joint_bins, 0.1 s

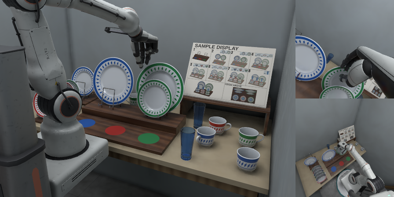R joints 16 -18 126 28 29 -50, 573 -63 1085, 26 2 -97, 97 2 26, 22, tips 21 45 176, 34 88 178, 9 88 178, -14 58 93, -30 55 84. Torso joints 454. Base. Camera -561 -622 1367, 85 40 -35, 43 -90 1

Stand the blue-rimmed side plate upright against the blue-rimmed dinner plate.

115 129 124 109 127 155 40 128 128 128 128 128 128 128 128 128 128 128 128 128 128 128 128 128 128 128
